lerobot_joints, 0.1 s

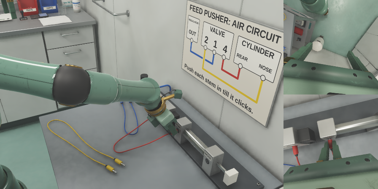R joints 86 51 -111 68 -122 46 33, 612 -454 72, 47 -15 -87, -21 -98 6, 12. L joints 110 75 -79 119 164 -143 104, 349 359 365, 0 0 -100, 0 100 0, 110. Torso joints 398. Base. Camera 63 -979 680, 53 67 -52, 79 -62 0
{"right_j1.pos": 85.5, "right_j2.pos": 51.0, "right_j3.pos": -111.1, "right_j4.pos": 67.7, "right_j5.pos": -122.4, "right_j6.pos": 46.1, "right_j7.pos": 32.6, "right_grip.pos": 11, "left_j1.pos": 110.4, "left_j2.pos": 75.1, "left_j3.pos": -79.1, "left_j4.pos": 119.1, "left_j5.pos": 163.7, "left_j6.pos": -143.3, "left_j7.pos": 104.1, "left_grip.pos": 100, "t1.pos": 398.2, "forward.pos": 0.0, "left.pos": 0.0, "turn_left.pos": 0.0}

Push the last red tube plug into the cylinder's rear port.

{"right_j1.pos": 84.9, "right_j2.pos": 49.6, "right_j3.pos": -110.5, "right_j4.pos": 64.8, "right_j5.pos": -120.9, "right_j6.pos": 45.2, "right_j7.pos": 31.0, "right_grip.pos": 0, "left_j1.pos": 110.4, "left_j2.pos": 74.8, "left_j3.pos": -79.2, "left_j4.pos": 118.9, "left_j5.pos": 163.6, "left_j6.pos": -143.3, "left_j7.pos": 104.1, "left_grip.pos": 100, "t1.pos": 398.1, "forward.pos": 0.2, "left.pos": 0.0, "turn_left.pos": 0.0}
